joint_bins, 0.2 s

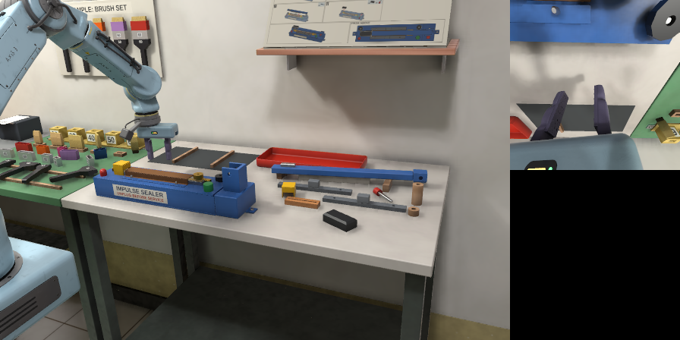R joints -22 55 -24 82 11 57 -39, 658 90 68, 0 -1 -100, -24 97 -1, 42. Torso joints 534. Base. Camera -286 -687 454, 84 41 -35, 42 -90 -5

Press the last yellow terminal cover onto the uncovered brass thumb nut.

128 128 128 128 128 128 128 148 128 128 109 128
